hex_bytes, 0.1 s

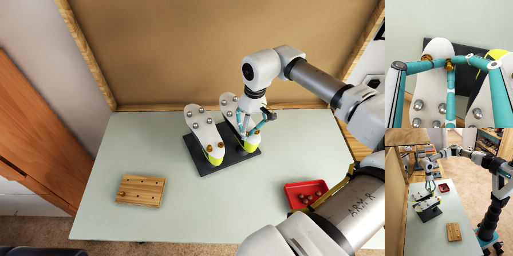R 147 672 487, 0 100 0, -100 0 -4, 12, tips 0 -12 199, 13 3 199, -7 9 199. Camera 852, -6 79 61, 100 7 0

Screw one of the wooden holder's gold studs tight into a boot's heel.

800800800800800800F058008008008008008007FA7F4800
